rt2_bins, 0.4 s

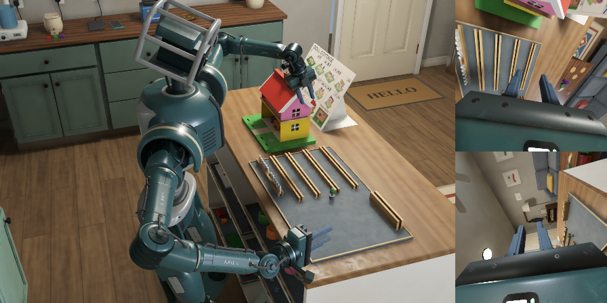R 489 -287 275, 74 68 -1, -1 0 -100, 24. L 413 495 286, 31 11 -95, 83 46 32, 36. Base. Camera 415 -1360 1213, -15 83 -54, 99 16 -2

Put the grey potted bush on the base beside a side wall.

0 128 128 128 128 128 128 200 148 80 105 157 140 83 171 128 128 128
